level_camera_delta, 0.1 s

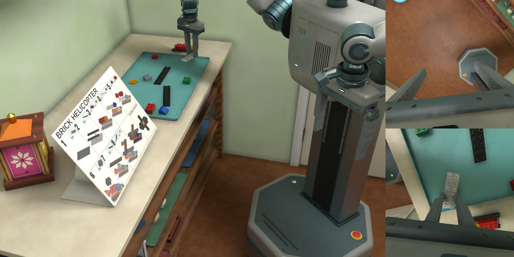R -45 897 1818, 0 100 0, -78 0 63, 31. L 333 651 808, 0 100 0, -51 0 86, 128. Base. Camera 1757, -3 60 80, 100 5 0

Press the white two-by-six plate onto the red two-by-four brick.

R490492528500523500469 L500500500 B500500500
